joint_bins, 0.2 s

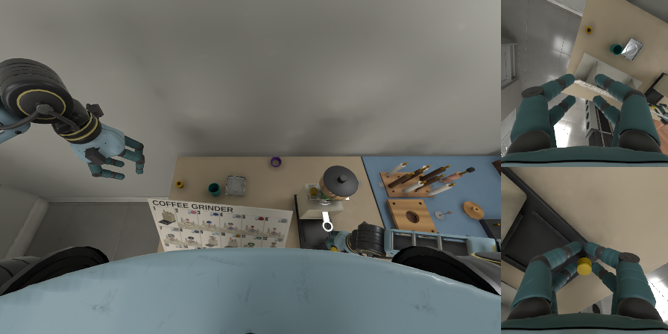R joints 16 76 -88 116 -155 43 25, 177 -320 781, 1 0 -100, -70 -71 -1, 3, tips 19 -11 129, 19 7 127, -19 17 130, -19 -18 131. L joints 101 88 -98 137 -88 92 -21, 331 299 1124, 0 0 -100, 34 -94 0, 27, tips 19 22 131, 19 -22 131, -19 -22 131, -19 21 131. Torso joints 843. Base. Head 0 62. Camera 116 0 1525, 47 0 -88, 0 -100 0

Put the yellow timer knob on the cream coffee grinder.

127 126 128 125 128 127 128 6 128 128 128 128 128 128 128 128 128 128 128 128 128 128 128 128 128 128 128 62 128 128 128 128 128 128 128 128 128 128 128 128 128 128 128 128 128 128
